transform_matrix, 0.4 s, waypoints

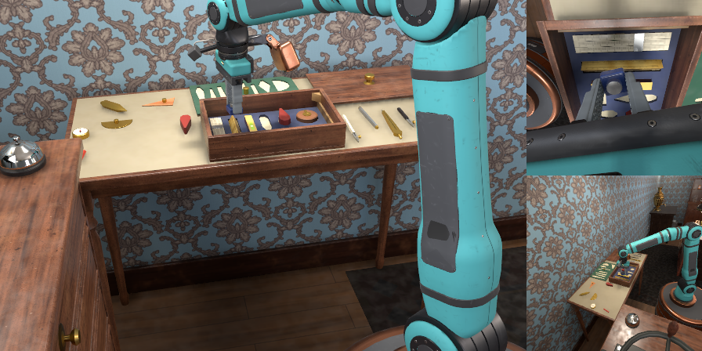R 716 89 96, 0 1 -100, 99 -14 0, 31. Camera -411 651 688, 74 -42 -53, -50 -87 -2
matrix: 0.138 0.990 0.005 0.716 0.990 -0.138 0.010 0.089 0.011 0.003 -1.000 0.096; gripper: 0.031

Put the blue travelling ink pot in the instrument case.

matrix: 0.331 0.943 0.002 0.655 0.943 -0.331 0.000 0.023 0.001 0.002 -1.000 0.052; gripper: 0.028
